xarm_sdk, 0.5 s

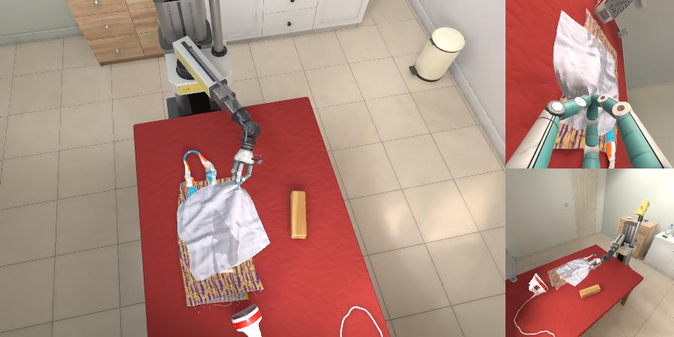R 762 132 96, 79 -40 -47, -19 -88 43, 0, tips 0 -6 146, 7 6 149, -5 8 145. Camera 1444 39 1603, -44 10 -89, 20 98 1
arm.set_servo_cartesian([762.4, 131.6, 96.1, 137.3, -50.5, 23.5])
arm.set_gripper_position(0)
arm.move_thumb(0.0, -5.9, 146.2)
arm.move_index(6.7, 5.5, 148.6)
arm.move_middle(-5.3, 7.8, 145.3)

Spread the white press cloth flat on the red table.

arm.set_servo_cartesian([664.5, 167.3, 110.1, 131.3, -51.7, 31.1])
arm.set_gripper_position(9)
arm.move_thumb(0.0, 6.2, 139.9)
arm.move_index(-12.6, -6.7, 135.3)
arm.move_middle(5.0, -2.5, 137.1)
